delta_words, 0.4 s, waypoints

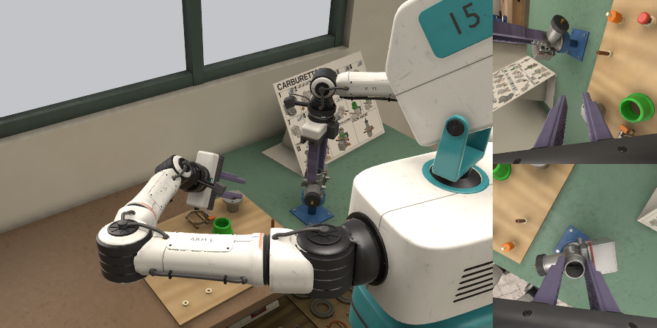R 189 772 1125, 0 100 0, 51 0 86, 34. L -17 775 1058, 53 60 60, -21 78 -59, 28. Base. Camera 914, 0 55 83, 100 -1 0

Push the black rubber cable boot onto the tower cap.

R left 1 up 1 tipaway 0 close 34 L left 57 down 1 away 32 tipnear 3 cw 14 tipleft 22 B500500500
